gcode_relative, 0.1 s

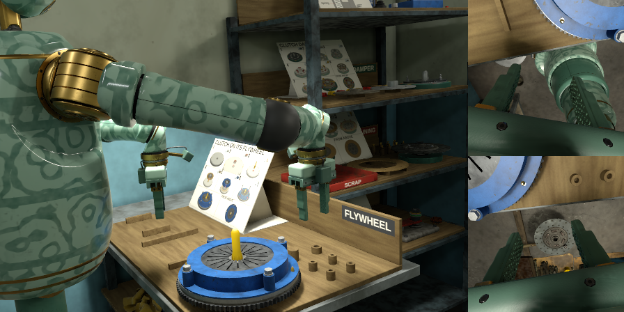R 525 -340 220, 0 0 -100, 98 -18 0, 60. L 339 7 221, 0 0 -100, -66 -75 0, 60. Base. Camera -384 -945 577, 72 67 -19, 67 -74 -7

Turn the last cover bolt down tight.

M2
